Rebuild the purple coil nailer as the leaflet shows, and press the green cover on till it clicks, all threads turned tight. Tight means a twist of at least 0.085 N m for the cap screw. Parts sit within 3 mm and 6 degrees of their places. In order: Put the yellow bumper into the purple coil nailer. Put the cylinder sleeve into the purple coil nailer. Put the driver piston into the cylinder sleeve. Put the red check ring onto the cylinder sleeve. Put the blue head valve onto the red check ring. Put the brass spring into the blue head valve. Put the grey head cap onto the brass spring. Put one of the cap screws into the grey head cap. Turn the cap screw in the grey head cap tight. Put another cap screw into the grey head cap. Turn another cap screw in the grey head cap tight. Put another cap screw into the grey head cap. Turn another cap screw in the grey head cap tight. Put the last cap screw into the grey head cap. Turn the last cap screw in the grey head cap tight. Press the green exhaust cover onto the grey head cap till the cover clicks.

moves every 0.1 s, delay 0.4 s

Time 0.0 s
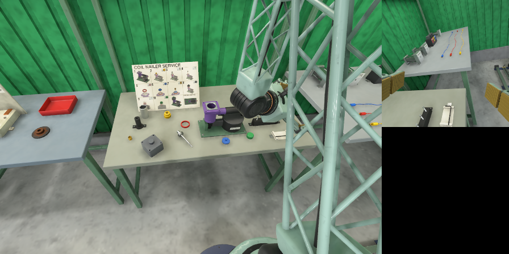C548 R615620392583540539523539411176e546468348

hold
R494502503500501502500
R484504507501502505500
R471508512502504508500
R460511516502506512500
R454513520503507516500
R452513520504508519500
R452513521504507521500
R451513521504507522500
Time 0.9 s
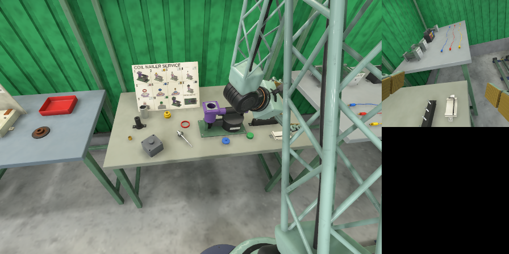C548 R604623397581548535513544411176e538466345

R451513521504507523500
R450514522504506523500
R451513521505506524500
R452513521505506524500
R451513521505506524500
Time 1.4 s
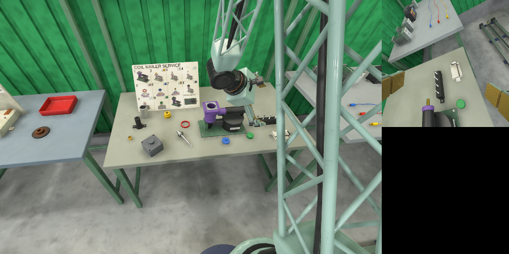C547 R580629407567568528485550415176e532463339

R450514522505506524500
R451514521505506524500
R452513521505506524500
R452513521505505523500
R452513521506505522500
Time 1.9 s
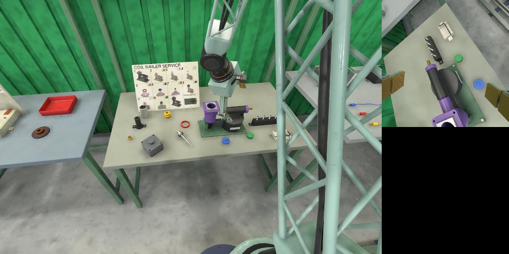C547 R550637419538588528452544424176e531461337

R452514521506505521500
R451514520506506521500
R451516520506506520500
R452518519506505518500
R453520519507505516500
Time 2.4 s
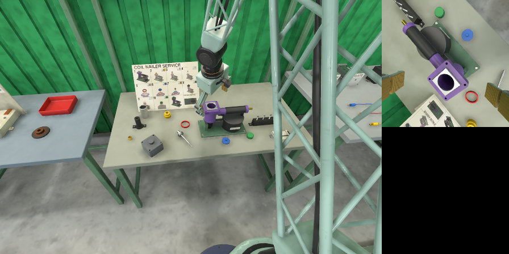C547 R523645431508594534429529435176e530465342

R453520519507505515500
R454520519508506514500
R453522518508506513500
R454521519508506511500
R454521520508505510460
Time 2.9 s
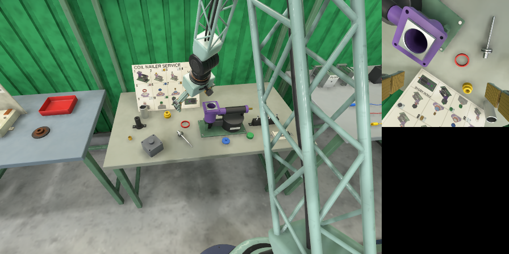C548 R500652441487590542417514446176e525472349

R456522519508505509460
R459524517508505508460
R469523513507504505460
R483521507505502503460
R493515503503500502460
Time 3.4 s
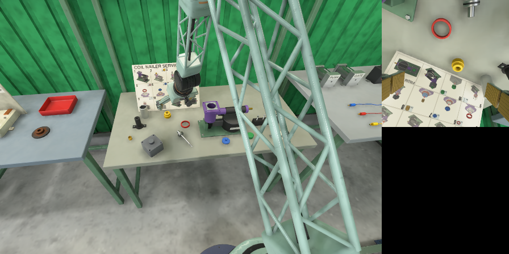C548 R472665453476579556409502459166e508489362

R499507501502500501460
R501501500501500501460
R501500499500500500468
R501502500500500500500
hold
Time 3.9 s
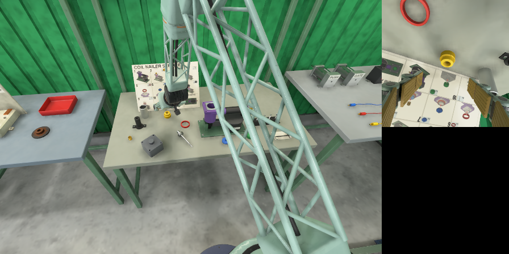C548 R463673457475574563407500463094e499500368

hold
R499505501
R499513503
R499519506
R499520506
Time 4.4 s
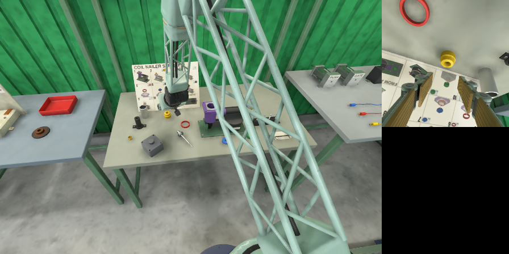C548 R463674457475573563407500463062e499500368

R499519504
R499516503
R500512501
R500510501
R500507501
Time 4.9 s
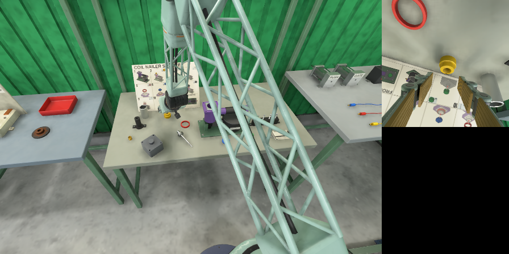C548 R462683459475574563407500463062e497508374

hold
hold
R500500500500500500467
hold
hold
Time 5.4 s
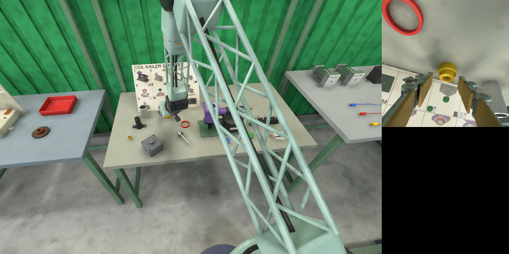C548 R462687460475573563407500463062e496512376

hold
hold
hold
R500500500500500500492
hold
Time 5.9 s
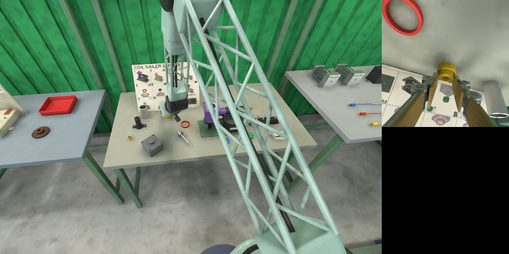C548 R462687460475573563407500463035e496512376

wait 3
R501489499
R504476498
R510462495499501500500
R515455494499502500500
R519451493
R521451492500502500500
R522453491500503500500
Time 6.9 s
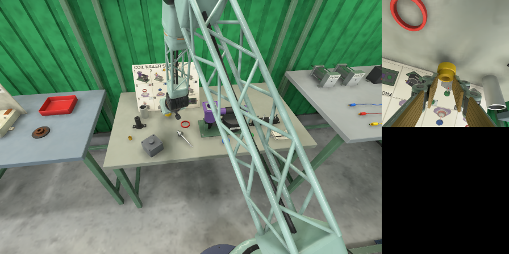C547 R463680459475573564407500463035e498508374

R525455490499503499500
R530458489499504499500
R534462486499504500500
R539469484500505500500
R544476483500506499500
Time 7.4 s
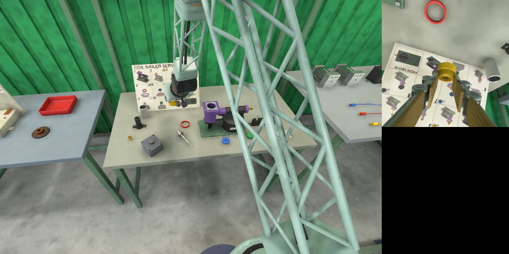C548 R476652454477573564406500467035e511482356

R547484482500506499500
R549491481499506499500
R550496481500506499500
R551499480500507499500
R550502480500507499500
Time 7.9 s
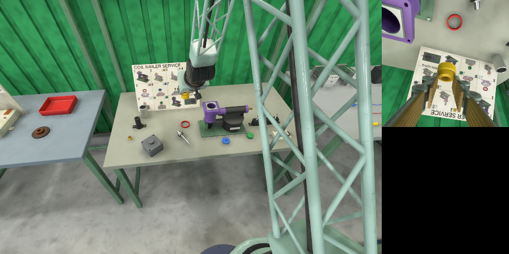C547 R497636445483573566403499476035e525467343

R545505482499506499500
R533509488499505499500
R519511493
R508508498
R502503499
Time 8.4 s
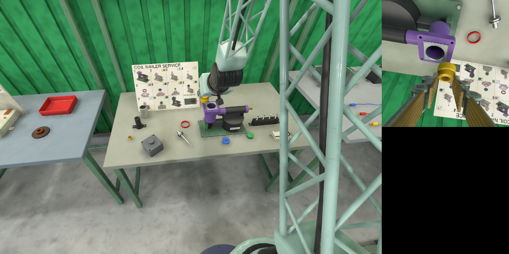C548 R523636435489573568401499485035e538463340

R500501500
hold
hold
R499502499
R499505498
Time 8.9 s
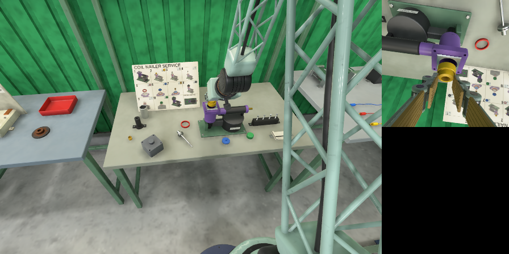C548 R528639433491573567401500488035e540464342

R499506498
R499505499501500499500
R499504500
R500505500
R500506500
R500505500
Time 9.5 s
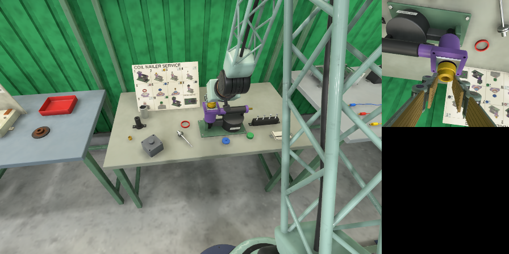C548 R528641432492573567401500488035e539465343

R500505500
R500505500
R500506500
R500505500
R500503500
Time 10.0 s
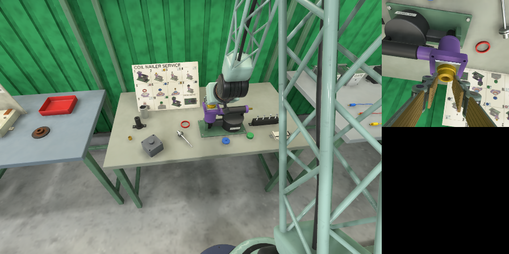C548 R528644432492573568401501488035e538468346

hold
hold
hold
R500500500500500500515
hold
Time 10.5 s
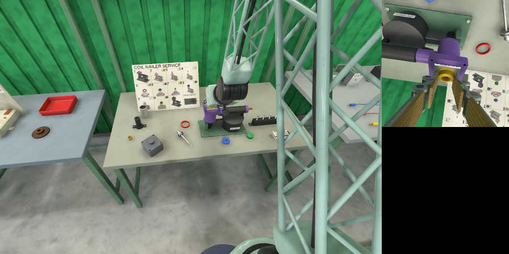C548 R528646432492573568401501488035e538469349

hold
hold
hold
hold
hold
hold
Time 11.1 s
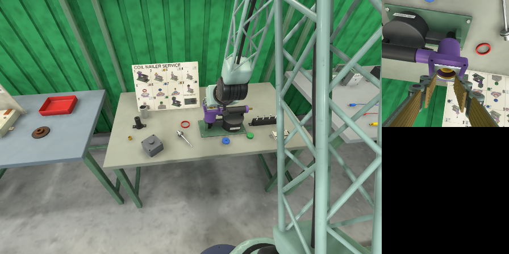C548 R528646432492573568401501488050e538469349

hold
hold
R494493502500499500520
R485487504
R470489506500497500500
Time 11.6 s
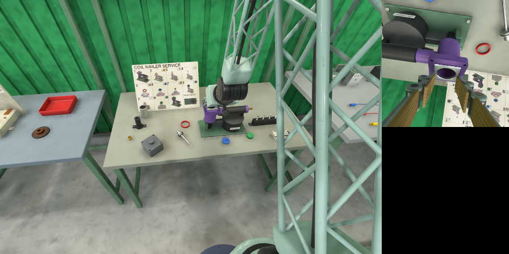C548 R528646432492573568401501488050e538469349

R457496509500495500500
R451502512500494500500
R450503512500494501500
R449503512500494501500
R449504512500494501500
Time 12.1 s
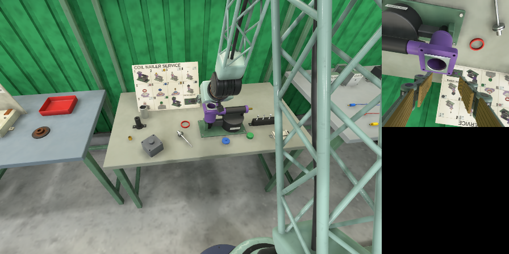C548 R516642435489573568401501484070e531467345

R449505511501493501500
R451506512501493501500
R450505512501493501500
R449506511500493501500
R450507512501493501500
